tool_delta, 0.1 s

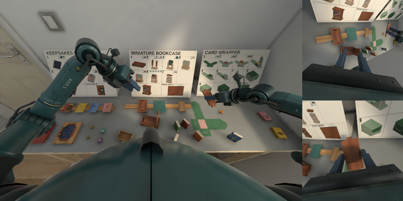R 339 422 383, -29 74 60, 94 12 31, 52. L -75 307 332, 50 85 18, 83 -41 -39, 34. Base. Head 0 50. Camera 539, 0 76 65, 100 0 0

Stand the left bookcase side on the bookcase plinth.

R515448497512511491497 L522541501485497499500 B500500500
